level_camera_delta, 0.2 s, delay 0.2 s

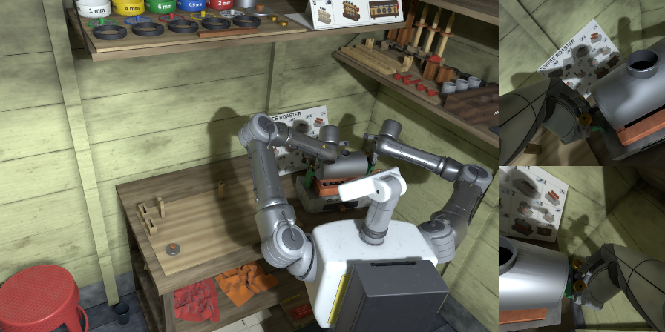R 618 971 1485, 1 100 -1, 22 0 98, 23, tips 15 29 134, 26 69 135, 6 68 135, -11 46 60. L 343 971 1416, 2 100 0, 28 0 -96, 23, tips 15 -30 134, 26 -69 135, 7 -69 135, -11 -47 60. Base. Camera 1202, 4 58 82, 100 -7 0

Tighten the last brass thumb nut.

R501500500500405501506t500498500i500504500m500504500r500499502 L500500501499400501506t500502500i500497500m500496500r500503506 B500500500
